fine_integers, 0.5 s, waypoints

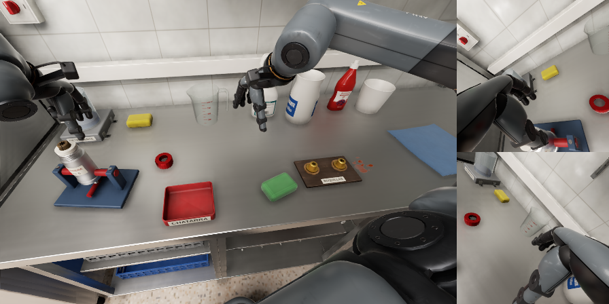R 481 -252 226, 0 0 -100, 100 5 0, 96, tips 17 -13 122, 29 106 123, 6 107 125, -18 107 121. L 599 144 234, -1 0 -100, -100 2 1, 64, tips 17 -6 124, 27 -87 125, 6 -87 125, -13 -40 66. Base. Head -24 46. Camera 124 -32 512, 64 -28 -72, -40 -92 0
48134,-25228,22568,-21684,-22720,73,9600,1685,-1272,12193,2906,10598,12349,560,10701,12461,-1797,10680,12108,59883,14399,23413,21909,-22423,-77,6447,1658,-617,12359,2724,-8716,12462,560,-8712,12498,-1311,-4012,6618,0,0,0,-4149,8019

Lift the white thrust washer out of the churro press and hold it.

48147,-25270,22564,-21691,-22724,79,9600,1682,-1267,12194,2905,10593,12350,560,10697,12462,-1797,10676,12109,59059,20085,23047,21923,-22413,-175,6462,1651,-645,12360,2775,-8791,12458,560,-8728,12501,-1339,-4090,6543,-3,-4,-6,-4119,8008
